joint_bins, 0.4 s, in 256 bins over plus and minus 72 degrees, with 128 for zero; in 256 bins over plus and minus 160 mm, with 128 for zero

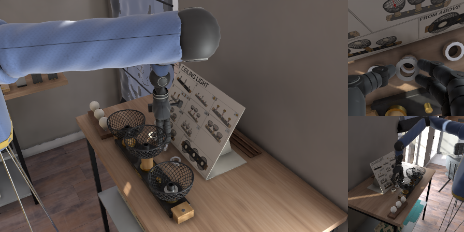R joints 96 30 -120 109 -63 -4 -81, 684 -121 60, 0 1 -100, -37 -93 -1, 36, tips 0 -30 176, 15 29 178, -15 28 178. Torso joints 833. Base. Camera 179 -1085 877, 42 72 -55, 86 -51 -2

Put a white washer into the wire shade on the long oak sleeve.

139 131 133 134 120 137 142 36 128 129 128 128 127 128 128 127 128 125 128 128 128
